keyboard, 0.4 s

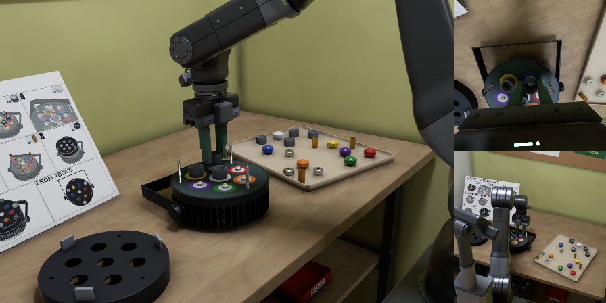R -39 314 849, 0 100 1, 73 -1 68, 28. Base. Camera 414, -1 34 94, 100 4 0

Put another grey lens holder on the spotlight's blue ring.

> f11 x28
